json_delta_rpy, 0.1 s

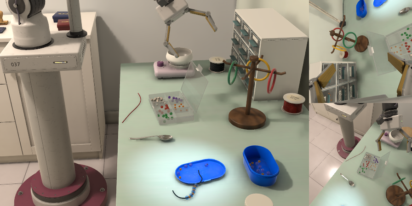R 347 627 220, 52 50 -69, 11 -84 -53, 144. Camera 1561 403 680, -87 5 -49, 7 100 -2

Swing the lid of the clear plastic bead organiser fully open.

{}
